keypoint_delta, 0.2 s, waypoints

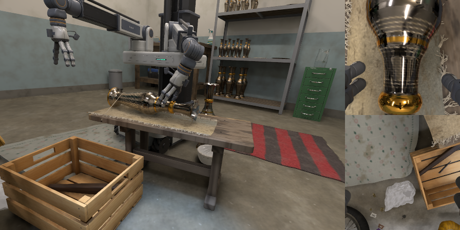R -499 34 846, 0 100 0, 80 0 -60, 126, tips 0 -75 146, 12 74 147, -12 74 147. L -10 176 806, -38 90 20, 46 0 89, 95, tips 0 58 146, 12 -54 147, -12 -54 147. Camera 593, 2 29 96, 100 -6 0

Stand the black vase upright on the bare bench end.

R500500500 L488529507494500487507501515t500493500i500509500m500511500
